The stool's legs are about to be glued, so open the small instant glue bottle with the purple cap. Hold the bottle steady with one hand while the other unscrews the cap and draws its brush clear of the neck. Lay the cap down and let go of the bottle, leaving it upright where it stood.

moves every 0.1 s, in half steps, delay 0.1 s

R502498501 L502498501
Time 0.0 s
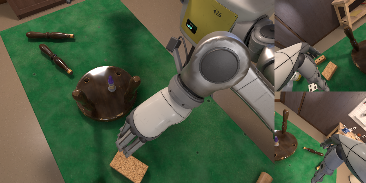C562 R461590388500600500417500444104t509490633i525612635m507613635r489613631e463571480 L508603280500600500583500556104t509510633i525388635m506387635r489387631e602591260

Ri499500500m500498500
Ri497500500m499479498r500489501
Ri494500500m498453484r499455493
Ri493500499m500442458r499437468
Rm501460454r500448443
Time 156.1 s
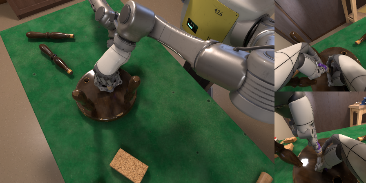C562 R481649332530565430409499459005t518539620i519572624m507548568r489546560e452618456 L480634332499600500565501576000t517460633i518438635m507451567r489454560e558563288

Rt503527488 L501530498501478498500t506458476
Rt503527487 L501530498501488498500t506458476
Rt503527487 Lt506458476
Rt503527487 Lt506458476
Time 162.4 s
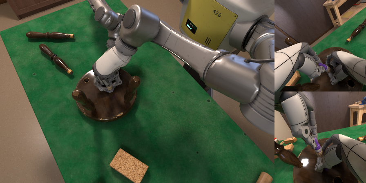C562 R481649332531564430409499459005t518539620i519573624m507548568r489546560e452618456 L480632331500600500583500556000t517458633i517437635m507451567r489454560e564564283

Rt503527487 L503488499t506458475
Rt503527487 L503496499t506458475
Rt503527488 L502498501t506458475
Rt503527488 Lt506458475
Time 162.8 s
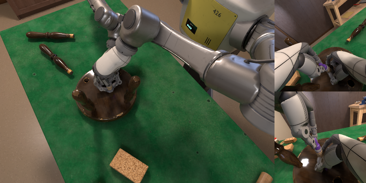C562 R481649332531564430409499459005t518539620i519573624m507548568r489546560e452618456 L480633331500600500583500555000t517458633i517436635m507451567r489454560e564564283

Rt503527487 Lt506458475
Rt503527487 L501496498t506458475
Rt503527487 Lt506458475
Rt503527487 L500496500500490500500t506458475
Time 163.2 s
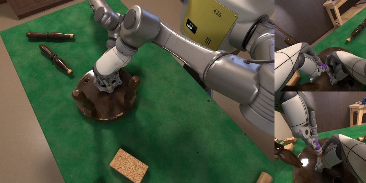C562 R481649332531564430409499459005t518539620i519573624m507548568r489546560e452618456 L480633331500600500583500555000t517458633i517436635m507451567r489454560e564564283

Rt503527487 L500496500500474500500t506458475
Rt503527487 L502496501500472500500t506458475
Rt503527488 Lt506458475
Rt503527488 Lt506458475
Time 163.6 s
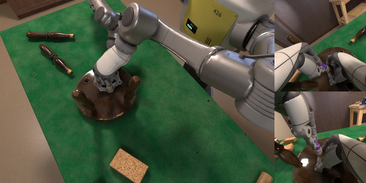C562 R481649332531564430409499459005t518539620i519573624m507548568r489546560e452618455 L480633331499600500576501566000t517458633i517436635m507451567r489454560e562564285

Rt503527487 L501496498t506458475
Rt503527487 Lt506458475
Rt503527487 L500496500501490498500t506458475
Rt503527487 L500496500501474498500t506458475e482484523
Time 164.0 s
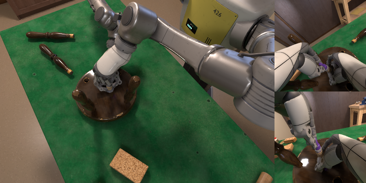C562 R481649332530564430409499459005t518539620i519573624m507548568r489546560e452618456 L480633331499600500574501567000t517458633i517437635m507451567r489454560e561563286

Rt503527487 L500496500500474500500t506458475
Rt503527488 Lt506458475
Rt503527488 Lt506458475
Rt503527488 Lt506458475
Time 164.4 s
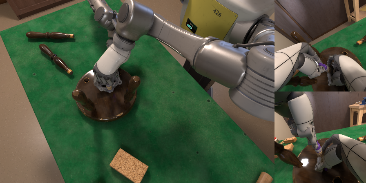C562 R481649332531564430409499459005t518540620i519573624m507548568r489546560e452618455 L480633331499600500565500576000t517458633i517437635m507451567r489454560e559561288

Rt503527487 Lt506459476i510544474
Rt503527487 L501496498501498498500t502479492i504523491
Rt503527487 L501498498t500501500i500501500
Rt503527487 L501500498i499499500
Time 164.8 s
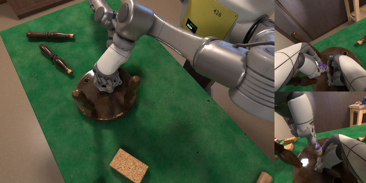C562 R481649332531564430409499459005t518539620i519573624m507548568r489546560e452618456 L480633331500600500565500576000t517460634i518437636m507451567r489454560e559561289

Rt503527487 Lt500499499i499498499
Rt503527487
Rt503527487 Lt500499499i500498500
Rt503527487 Lt499504499i499495500m500500501r500500501
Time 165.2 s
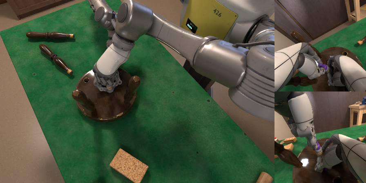C562 R481649332530564430409499459005t518539620i519573624m507548568r489546560e452618455 L480633331500600500564500576003t517462634i517435635m507451567r489454560e559561289

Rt503527487 L502500501500506500500t498510500i499492501m500501505r500502505
Rt503527487 L502500501500518500500i499495500m500501504r500503507
Rt503527487 L503500499500530500500t499505501m500501508r500502507
Rt503527487 L501500498500536500500i500501500m500500504r500501505
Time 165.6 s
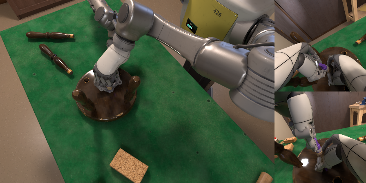C562 R481649332530564430409499459005t518539620i519573624m507548568r489546560e452618455 L480633331500600500571500571015t515471634i516428635m507452572r489456566e561562286

Rt503527487 L501500498500536500500t500499500r500500503
Rt503527487 L503500499502534501500t500499500m500500502r500500502
Rt503527487 L503498499502534501500
Rt503527487 L502500501502534501500m500500502r500500501
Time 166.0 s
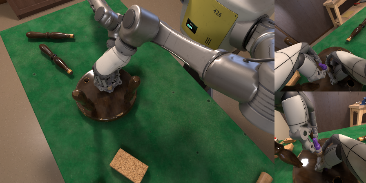C562 R481649332530564430409499459005t518539620i519572624m507548568r489546560e452618455 L480633331500600500585500553014t515471634i516428636m507453575r489457570e565565282

Rt503527487 L500500500500534500500m500500502
Rt503527487 L501500498500534500500m500500502e522510482
Rt503527487 L501498498502528501500m500500502
Rt503527487 L503500499502516501500m500500502
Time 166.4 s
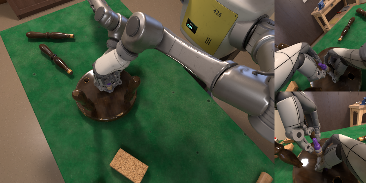C562 R481649332530564430409499459005t518539620i519572624m507548568r489546560e452618455 L480633331500600499596500528014t515470634i516428636m507453578r489457571e570567277

Rt503527487 L500500500
Rt503527487
Rt503527487
Rt503527487
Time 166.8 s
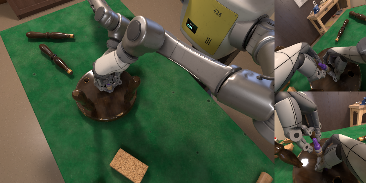C562 R481649332530564430409499459005t518539620i519572624m507548568r489546560e452618455 L480633331500600500597500524014t515470634i516428636m507453580r489457571e571568277

Rt503527487
Rt503527487 L498500499
Rt503527487 L496500500
Rt503527487
Rt503527487
Rt503527487 L500498500
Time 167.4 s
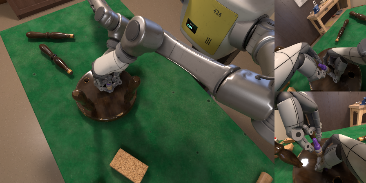C562 R481649332530564430409499459005t518539620i519572624m507548568r489546560e452618455 L479633331500600500597500524014t515470634i516428636m507453580r489457571e570568277

Rt503527487
Rt503527487
Rt503527487
Rt503527487 Lt500497500i500504500
Rt503527487 Lt501495500i501506500
Rt503527487 Li501506500
Rt503527487 Lt501496500i501506500
Rt503527487 Lt500496500i500506500
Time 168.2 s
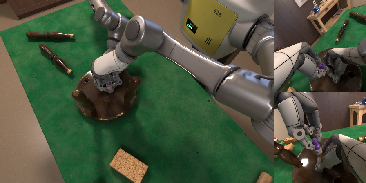C562 R481649332530564430409499459005t518539620i519572624m507548568r489546560e452618455 L479633331500600500597500524006t516466634i517434636m507453580r489457571e570568277

Rt503527487 Li500506500
Rt503527487 Lt501496500i500501499
Rt503527487 Lt500496499i501506498
Rt503527487 Lt501491497i502512496m500500497r500500497
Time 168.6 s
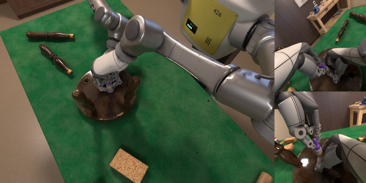C562 R481649332530564430409499459005t518539620i519572624m507548568r489546560e452618455 L479633331500600500597500524002t516463635i517437636m507453580r489457571e570568277

Rt503527487 Lt501487495i503517494
Rt503527487 Lt501487495m500500496r500500497
Rt503527487 Lt501487496m500500497r500500497
Rt503527487 L502500501t501487496m500500497r500500497
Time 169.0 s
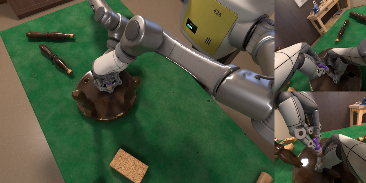C562 R481649332530564430409499459005t518539620i519572624m507548568r489546560e452618455 L479633331500600500597500524001t516463634i518438636m507453576r489457568e570568277

Rt503527487 Lt501487496m500500497r500500497
Rt503527487 Lt501487496m500500497r500499497
Rt503527487 Lt501487496m500500497r500499497
Rt503527487 Lt501487496m500500497r500499497
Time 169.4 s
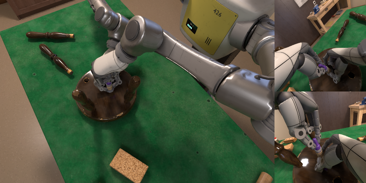C562 R481649332530564430409499459005t518539620i519572624m507548568r489546560e452618455 L479633331500600500597500524001t516463634i518438636m507453572r489456564e570568277

Rt503527487 Lt502477491i504524489m500499497r500499498
Rt503527487 Lt504463481i507538478r500499499
Rt503527487 Lt506457476i510544472r500499499
Rt503527487 Lt506457475i510544471m500500499r500499499
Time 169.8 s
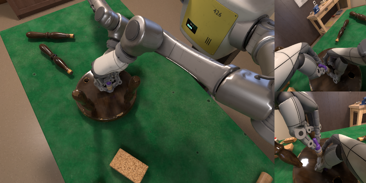C562 R481649332530564430409499459005t518539620i519572624m507548568r489547560e452618455 L479633331500600500597500524000t517462633i517439635m507452569r489455561e570568277

Rt503527487 Lt506457476
Rt503527487 Lt505458476
Rt503527487 Lt505458476
Rt503527487 Lt505458476m500499499
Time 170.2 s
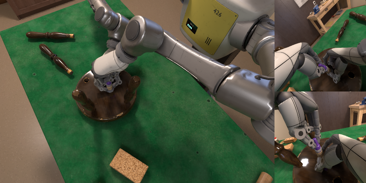C562 R481649332530564430409499459005t518539620i519572624m507548568r489547560e452618456 L479633331500600500597500524000t517461633i517438636m507452569r489454560e570568277

Rt503527487 Lt505458476
Rt503527487 L500504500t505458476
Rt503527487 L502512501t505458476
Rt503527487 L503518499t505458476
Rt503527487 L503526499t505458476
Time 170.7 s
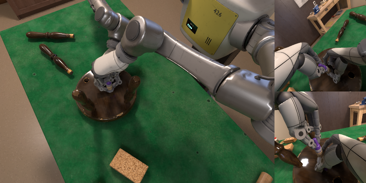C562 R481649332530565430409499459005t518539620i519573624m507548568r489547560e452618455 L479633331499600500597501524000t517461633i517438635m507451568r489454560e570568277

Rt503527487 L503530499t505459476
Rt503527487 L503530499t506458476
Rt503527487 Lt506459476
Rt503527487 Lt506459476
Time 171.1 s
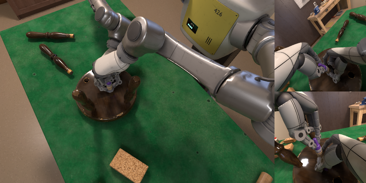C562 R481649332530564430409499459005t518540620i519573624m507548568r489547560e452618456 L480634331498600500597502524000t517460633i517438635m507451568r489454560e570569277

Rt503527487 Lt506459476
Rt503527487 L501530498502492496500t506459476
Rt503527487 L501530498502478496500t506459476
Rt503527487 L501530498500466496500t506459476e469498518
Rt503527487 L500530500500460496500t506459476
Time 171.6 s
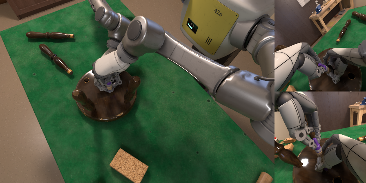C562 R481649332530565430409499459005t518540620i519573624m507548568r489547560e452618456 L480634331498600500594502533000t517460633i518438635m507451568r489454560e568568278

Rt503527487 L502530501500460496500t506458476
Rt503527487 L502530501500460496500t506458476
Rt503527487 L502528501500466496500t506458476
Rt503527488 Lt506458476
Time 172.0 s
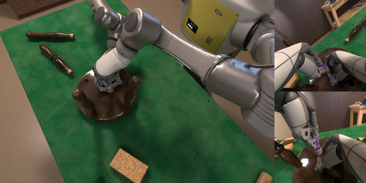C562 R481649332530565430409499459005t518539620i519573624m507548568r489547560e452618456 L480634331498600500582501557000t517461633i518439635m507451568r489454560e563566283

Rt503527488 Lt506458476
Rt503527488 Lt506458476
Rt503527488 Lt506458476
Rt503527488 L500528500500490496500t506458476
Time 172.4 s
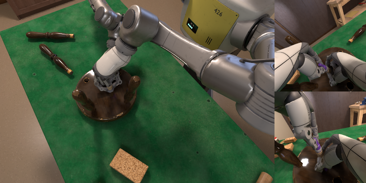C562 R481649332531565430409499459005t518540620i519573624m507548568r489547560e452618456 L480634331499600500580501560000t517461633i518439635m507451568r489454560e562566283

Rt503527488 L500528500500474496500t506458476
Rt503527488 L502528501501464498500t506458476
Rt503527488 L502528501501460498500t506457476e464500529
Rt503527488 L503528499500466496500t506457476
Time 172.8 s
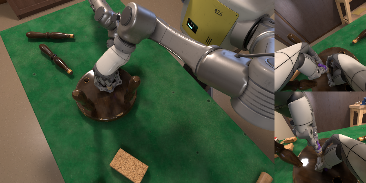C562 R481649332531565430409499459005t518540620i519573624m507548568r489547560e452618456 L480634331498600500569501573000t517461633i519439635m507451568r489454560e558564287

Rt503527488 L500528500500478496500t506457476
Rt503527488 Lt506457476
Rt503527488 L503528499t506457476
Rt503527488 Lt506457476
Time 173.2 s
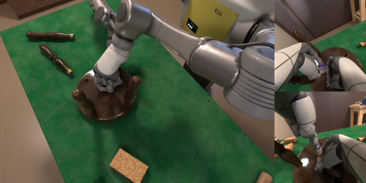C562 R481649332531565430409499459005t518540620i519573624m507548568r489547560e452618456 L480634331498600500560501580000t517461633i519439635m507451568r489454560e557563289

Rt503527488 L501528498500492496500t506457476
Rt503527488 L501528498500482496500t506457476
Rt503526488 L503528499502472496500t506457476
Rt503526488 L503528499502468496500t506457476
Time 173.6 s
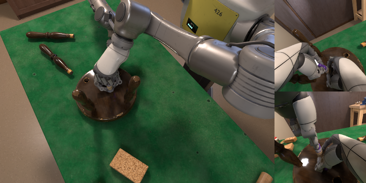C562 R481649332531565430409499459005t518540620i520573624m507548568r489547560e452618456 L480634331499600500556501583000t517461633i519439635m507451568r489454560e556563290

Rt503526488 L501528498499472497500t506457476
Rt502525488 L502528496t506457476
Rt502525489 L502528496500492496500t506457476
Rt502525489 Lt506457476
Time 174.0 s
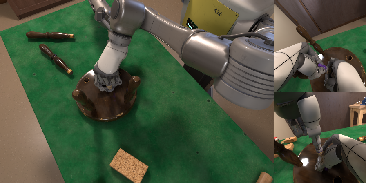C562 R481649332531565430409499459003t518541619i519572624m507548568r489546560e452618455 L480634332498600500542501591000t517461633i519439635m507451568r489454560e552562293

Rt502525489 Lt506457476
Rt502525489 L503526495499504497500t506457476
Rt502525489 L503522495499520497500t506457476
Rt502525489 L503518495501532498500t506457476
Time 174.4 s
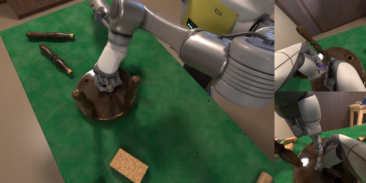C562 R481649332531565430409499459003t518541619i519572624m507548568r489546560e452618455 L480634332499600499545501589000t517462633i519439635m507451568r489454560e553563292

Rt502525489 L503512495502536496500t506457476
Rt502525489 L503508495501536498500t506457476e526508475
Rt502525489 L502504496501538498500t506457476
Rt502525489 L504502497501538498500t506457476
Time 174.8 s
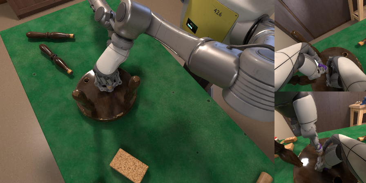C562 R481649332531565430409499459003t518541619i519572624m507548568r489546560e452618455 L480633332499600500566501575000t517461633i518439635m507451568r489454560e559564287

Rt502525489 L502502496500538500500t506458476
Rt502525488 L504502497500532500500t506458476
Rt502525488 L504502497500518500500t506458476
Rt502525488 L502502496t505458476i510545471
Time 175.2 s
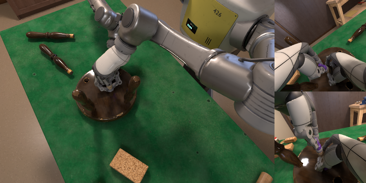C562 R481649332531564430409499459003t518541619i519572624m507548568r489546560e452618455 L480633332500600500582500557000t517461633i517438635m507451568r489454560e563566283

Rt502525489 Lt505458477
Rt502525489 Lt505458477
Rt502525489 Lt502475490i505528488
Rt502525489 Lt500498499i500503499
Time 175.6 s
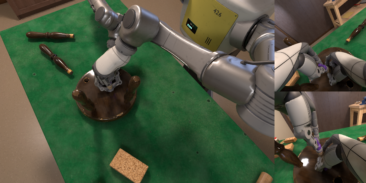C562 R481649332531564430409499459003t518541619i519572624m507548568r489546560e452618455 L480633332499600500583501556000t517461633i517438635m507451568r489454560e563566282

Rt502525489 Lt500500499i500499500
Rt502525488 Lt500500499
Rt502525488 Li500499500
Rt502525489 Lt500500499i500499500
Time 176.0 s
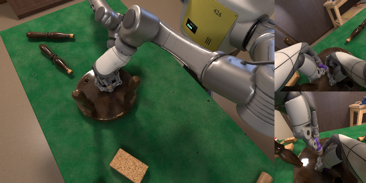C562 R481649332531564430409499459003t518541619i519571624m507548568r489546560e452618455 L480633332500600500583500556004t516463633i517437635m507451568r489454560e563566282

Rt502525489 Lt499503500i499496500
Rt502525489 Lt499507501i499492500m500502504r500502505
Rt502525489 Li499492500m500501504r500503507
Rt502525489 Lt499503501i499497500m499500506r500502507
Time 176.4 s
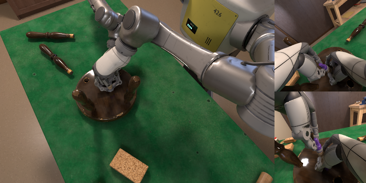C562 R481649332531564430409499459003t518541619i519572624m507548568r489546560e452618455 L480634331500600500583500556008t516466633i517432635m507452569r489454562e563566282

Rt502525489 Lm500500504r500501505
Rt502525489 Li500501500m500502505r500500504
Rt502525489 Lm500502505
Rt502525489
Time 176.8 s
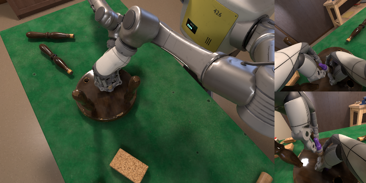C562 R481649332531564430409499459003t518541619i519572624m507548568r489546560e452618455 L480634331500600500583500556012t515470634i516429636m507454576r489457570e563566282

Rt502525489
R503512499t502525489 Lm500499502
R503504499t502525489
R503498499t502525488
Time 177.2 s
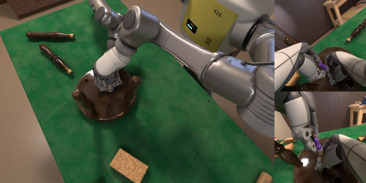C562 R481649332531565430409499459003t518541620i519571624m507548568r489546560e452617455 L480634331500600500583500556012t515470634i516429636m507454579r489457571e563566282

Rt502525488
Rt503526487
Rt503526487i507466479
Rt503526487
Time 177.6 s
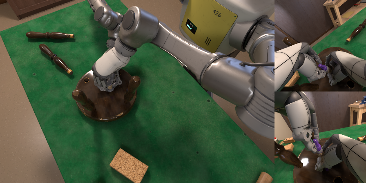C562 R481649332531564430409500460003t518541620i519570624m507548568r489546560e452617455 L480634331500600500583500556012t515470634i516429636m507453580r489457571e563566282

Rt502522490i506469483
Rt501517493i505473488m500501499
Rt501509497i503485495m500500499
Rt500502499i500499499m500499500
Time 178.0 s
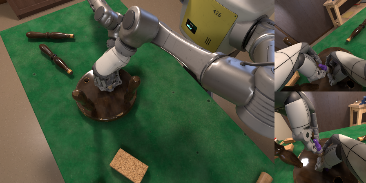C562 R481649332531564430409500460003t518539621i518569624m507549567r489546560e452617455 L480634331500600500583500556012t515470634i516429636m507453580r489457571e563566282

Rt500501500i499502500m500499501
hold
Rt500502500
Rt500501499i500499499
